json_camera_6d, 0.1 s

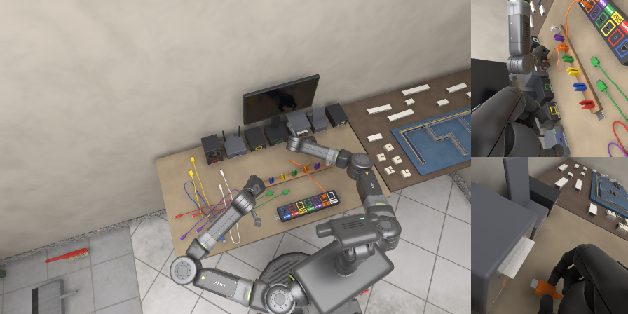R 372 -62 1663, 0 24 97, 95 -31 8, 5, tips 18 32 107, 18 59 109, 6 45 63, -10 43 55, -22 42 50. L 63 135 1334, -30 4 95, -83 48 -29, 12, tips 15 -28 124, 15 -66 125, 7 -44 74, -10 -41 66, -21 -39 60. Base. Camera 1461, -4 -48 -88
{"right": {"position": [0.372, -0.062, 1.663], "rotation": [-0.319, -0.921, 0.223, 0.948, -0.310, 0.076], "gripper": 0.005, "thumb": [0.018, 0.032, 0.107], "index": [0.018, 0.059, 0.109], "middle": [0.006, 0.045, 0.063], "ring": [-0.010, 0.043, 0.055], "little": [-0.022, 0.042, 0.050]}, "left": {"position": [0.063, 0.135, 1.334], "rotation": [0.471, 0.875, 0.113, -0.828, 0.482, -0.285], "gripper": 0.012, "thumb": [0.015, -0.028, 0.124], "index": [0.015, -0.066, 0.125], "middle": [0.007, -0.044, 0.074], "ring": [-0.010, -0.041, 0.066], "little": [-0.021, -0.039, 0.060]}, "base": [0.000, 0.000, 0.000]}

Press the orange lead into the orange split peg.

{"right": {"position": [0.367, -0.078, 1.670], "rotation": [-0.339, -0.921, 0.192, 0.941, -0.330, 0.078], "gripper": 0.000, "thumb": [0.019, 0.038, 0.104], "index": [0.019, 0.052, 0.104], "middle": [0.006, 0.045, 0.063], "ring": [-0.010, 0.043, 0.055], "little": [-0.021, 0.041, 0.051]}, "left": {"position": [0.063, 0.135, 1.334], "rotation": [0.471, 0.875, 0.113, -0.828, 0.483, -0.285], "gripper": 0.012, "thumb": [0.015, -0.028, 0.124], "index": [0.015, -0.066, 0.125], "middle": [0.007, -0.044, 0.074], "ring": [-0.010, -0.041, 0.066], "little": [-0.021, -0.040, 0.060]}, "base": [0.000, 0.000, 0.000]}
